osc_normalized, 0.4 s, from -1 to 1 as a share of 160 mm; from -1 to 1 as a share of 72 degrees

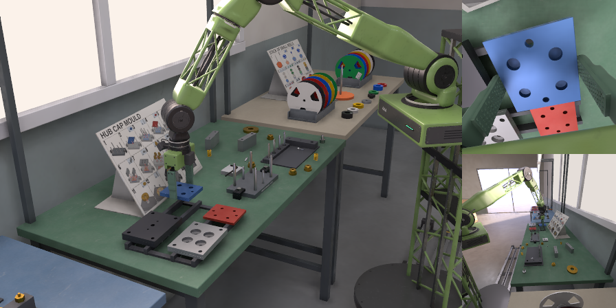R 934 166 81, 0 0 -100, -54 -84 0, 92. Base. Camera 965 1658 788, -12 -92 -37, -99 13 -2

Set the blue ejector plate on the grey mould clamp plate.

[-0.001, 0.000, 0.243, 0.000, 0.000, 0.000, -0.52, 0.000, 0.000, 0.000]
